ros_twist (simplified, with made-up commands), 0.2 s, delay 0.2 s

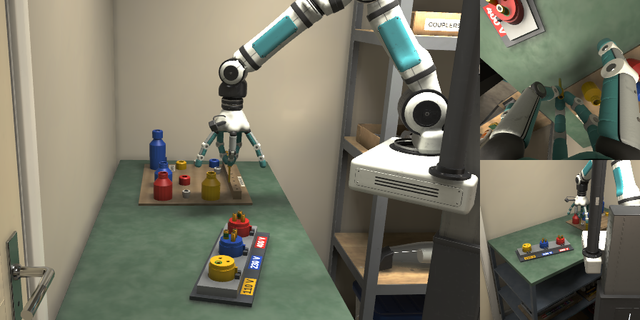R 524 198 171, 0 0 -100, 65 -76 0, 4, tips 0 -9 145, 90 -29 145, 7 9 145, -6 9 146, -89 -29 145. Base. Camera -265 1391 581, 51 -81 -27, -84 -55 4

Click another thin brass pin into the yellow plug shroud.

twist: {linear: {x: -0.154, y: 0.232, z: 0.002}, angular: {x: 0.00, y: 0.00, z: 0.00}}
gripper: {position: 0.029}
thumb: {thumb_x: 0.000, thumb_y: 0.000, thumb_z: 0.000}
index: {index_x: 0.000, index_y: 0.000, index_z: 0.000}
middle: {middle_x: 0.000, middle_y: 0.000, middle_z: 0.000}
ring: {ring_x: 0.000, ring_y: 0.000, ring_z: 0.000}
little: {little_x: 0.000, little_y: 0.000, little_z: 0.000}
cmd_vel: {linear: {x: 0.000, y: 0.000}, angular: {z: 0.00}}
